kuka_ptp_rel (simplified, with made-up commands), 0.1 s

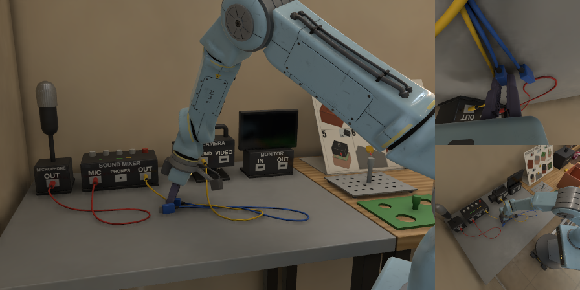R joints -6 49 -24 95 48 41 -95, 662 -61 20, 30 16 -94, -47 88 0, 11. Torso joints 452. Camera 62 598 372, 56 -79 -24, -82 -58 0

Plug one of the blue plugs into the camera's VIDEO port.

PTP_REL {A1 -0.55, A2 -1.27, A3 -1.00, A4 0.10, A5 -1.47, A6 1.15, A7 1.33}
GRIP(0.0)
